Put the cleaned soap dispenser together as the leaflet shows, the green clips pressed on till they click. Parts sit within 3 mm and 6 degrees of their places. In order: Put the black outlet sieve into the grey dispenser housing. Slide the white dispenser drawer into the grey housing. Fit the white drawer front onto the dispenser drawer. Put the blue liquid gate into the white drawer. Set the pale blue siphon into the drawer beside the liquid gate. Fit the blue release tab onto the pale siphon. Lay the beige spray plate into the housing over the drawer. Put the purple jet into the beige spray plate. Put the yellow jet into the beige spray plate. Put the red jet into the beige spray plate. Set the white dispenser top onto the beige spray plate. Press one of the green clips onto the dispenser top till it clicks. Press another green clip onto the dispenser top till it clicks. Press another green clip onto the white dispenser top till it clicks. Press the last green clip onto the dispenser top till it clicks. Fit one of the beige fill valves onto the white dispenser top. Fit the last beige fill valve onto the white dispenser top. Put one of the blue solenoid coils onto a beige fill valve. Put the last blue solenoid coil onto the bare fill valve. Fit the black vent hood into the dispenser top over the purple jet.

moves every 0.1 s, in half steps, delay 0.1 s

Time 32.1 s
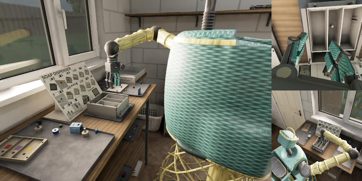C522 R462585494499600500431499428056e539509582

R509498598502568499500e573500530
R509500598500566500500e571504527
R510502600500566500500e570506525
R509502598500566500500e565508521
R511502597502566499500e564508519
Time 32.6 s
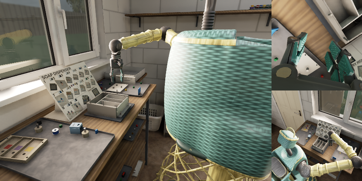C522 R465585521499600499402499482056e560510590

R508502596502568499500e560508517
R509502598502568499500e556508515
R509502598500566500500e555510513
R509502598500566500500e551508511
R509502598502566499500e546510509
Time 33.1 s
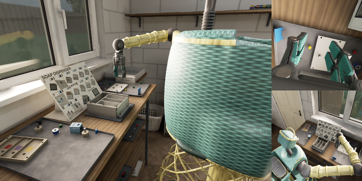C522 R468586548500600499410500543056e576513595

R509502598503566501500
R509504598502566499500
R509502598500566500500
R509504598502568499500e531510504
R508504596503568501500e526514505
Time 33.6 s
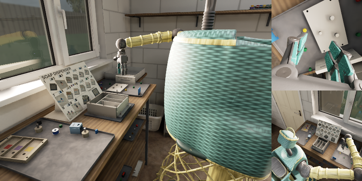C522 R470587575500600499453501588056e587515597

R508508596503566501500e521510503
R508510596500566500500e515508502
R509514594500564500500e511510503
R508520589502560499500e508508502
R506526567503546501500e504510502
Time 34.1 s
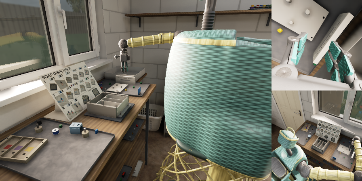C522 R473590601500600499512501599056e592518598

R503530543503530501500
R500520519
hold
R500498496500500500500
R501496497
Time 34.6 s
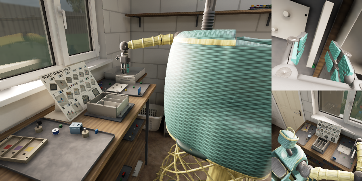C522 R474595609500600500531500595056e592520598

hold
hold
hold
R498498497
hold
R498498497
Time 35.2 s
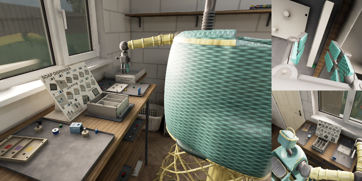C522 R474595609500600500531500595056e592520598

hold
R501498497
hold
R500506500500500500474
R500518500
R501528502
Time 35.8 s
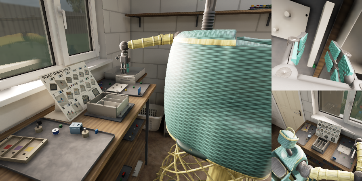C522 R474595609500600500531501595050e592520598

R501532502
R500536500
R500538500e495518503
R500530500
hold
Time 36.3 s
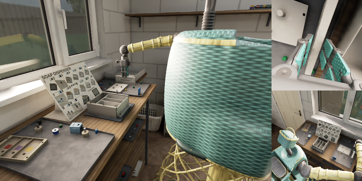C522 R474604609500600499531500595030e591523599

hold
hold
hold
R499500498500500500470
hold
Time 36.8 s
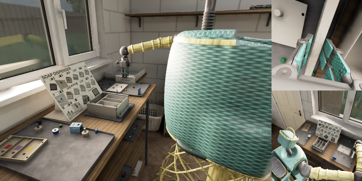C522 R474606610500600500531500595030e591523599

hold
hold
R501484497
R501460494502498499500
R509442469502492499500
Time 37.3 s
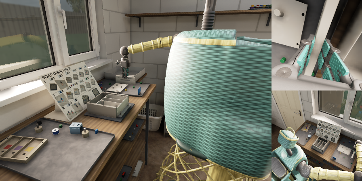C522 R474605610500600499531501595020e591523599

R520440426500480500500e534484498
R531452394500470500500e537490498
R537464381500466500500e534492498
R536474376499464498500e527490498
R537478374499464498500e520490497
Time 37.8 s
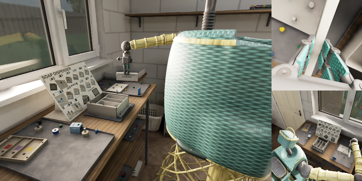C522 R480593590499600501512499599020e599519598

R537480374499464498500e511492498
R534482373497464499500e503490498
R531484372496464498500e489488497
R526484371499462498500e476482496
R519482371499460498500e462476495
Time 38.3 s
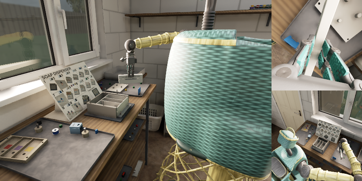C522 R489588557500600501479499598020e601516597

R513482369499460498500e446472493
R508482368497460499500e432468488
R500482368497458499500e421464486
R494480369497458499500e404462477
R487482369499458498500e390458471
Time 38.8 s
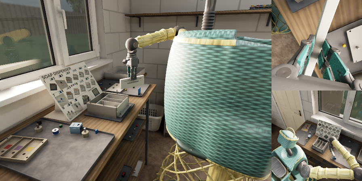C522 R492583522500600501445499583020e586508595

R478482370500456500500e380458462
R472482371497456499500e378462455
R471486374497458499500e381466452
R473490380497460499500e381474444
R475500391498462501500e391486445
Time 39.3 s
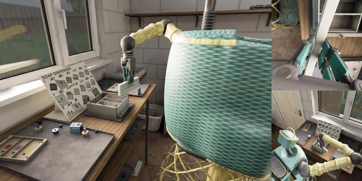C522 R486578489500600501417500556020e555497584

R476514404498468501500e400500449
R484534432498476501500
R492550468
R498558489
R499556498e479534501
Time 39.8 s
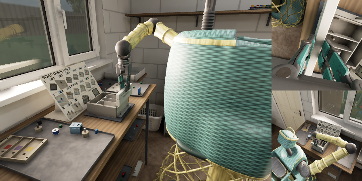C522 R481584468500600501406500534020e532497573

R499542498
hold
R500502500
hold
hold
